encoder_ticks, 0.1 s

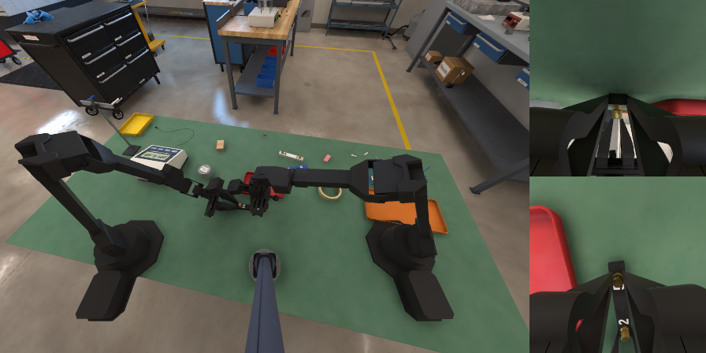R joints 73 36 74 0 71 -8, 210 10 881, 0 -2 -100, -99 17 0, 11. L joints 45 16 140 109 44 -152, 222 116 865, -11 -82 -56, 99 -13 0, 19. Head 0 55. Camera -88 0 1508, 57 0 -82, 0 -100 0
2876,2455,2891,2044,2857,1962,11,2564,2224,3639,3292,2548,318,19,2048,2674

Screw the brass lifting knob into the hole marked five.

2876,2455,2891,2046,2857,2255,1,2564,2224,3639,3292,2548,318,9,2048,2674
